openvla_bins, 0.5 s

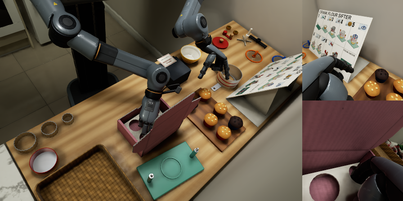R -7 107 890, -12 60 79, -25 75 -61, 46, tips 17 15 124, 26 79 125, 6 78 125, -13 41 63. L 260 -102 906, -7 93 36, -96 3 -26, 71, tips 17 13 122, 29 -105 124, 6 -43 75, -13 -40 67. Base. Camera 819, 13 -55 -82

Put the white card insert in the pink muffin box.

128 130 130 128 128 128 132 127 125 128 128 131 128 128 131 129 128 128 128 128 128 128 128 128 128 188 128 128 128 128 128 128 128 128 128 128 128 128 128 128 128
